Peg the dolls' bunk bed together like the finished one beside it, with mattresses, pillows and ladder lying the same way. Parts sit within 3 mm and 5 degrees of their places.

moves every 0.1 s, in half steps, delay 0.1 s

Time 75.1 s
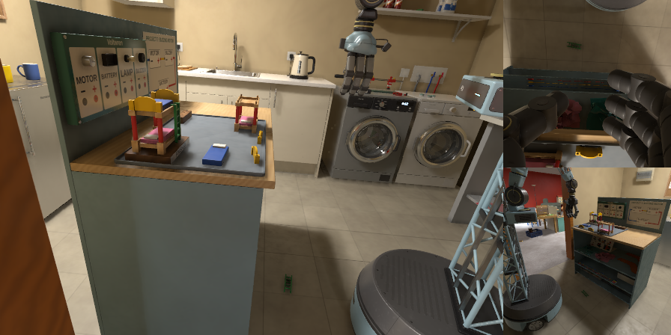C524 R591521495500600500495500400040t500467676i530530678m500531679r470531678e658360483

B473500500
B486500500
hold
hold
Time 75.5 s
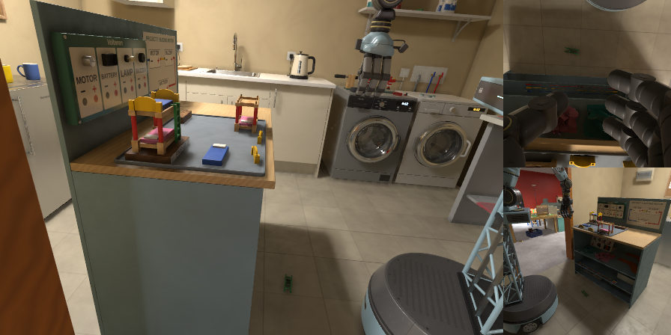C524 R600520490499600500495500400040t500467676i530530678m500531679r470531678e669360478

hold
hold
hold
R500506500
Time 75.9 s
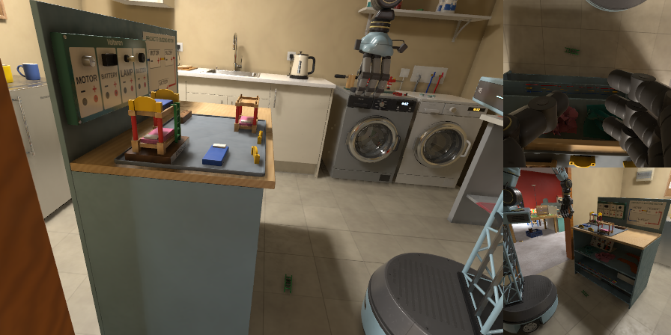C524 R600521491500600500495500400040t500467676i530530678m500531679r470531678e669360478

R500516500e500516500
R500526500e501528499
R500534500e504536499
R500540500e500540500
